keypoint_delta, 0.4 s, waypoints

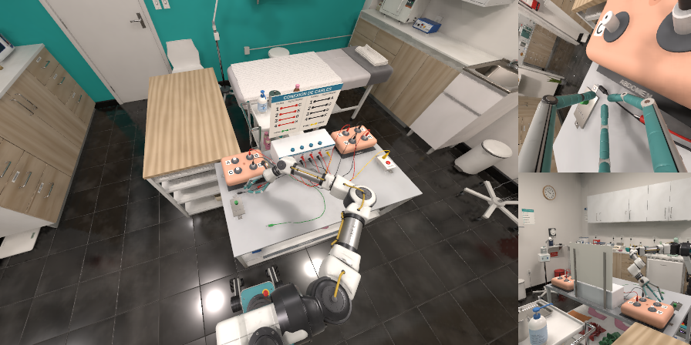R -68 929 487, -75 64 -18, 62 77 15, 22, tips 0 -26 200, 11 6 199, -11 6 200. Base. Camera 973, 0 84 55, 100 0 0

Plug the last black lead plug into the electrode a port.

R460523493502504501497497500t500500500i500500500m500500500 B500500500
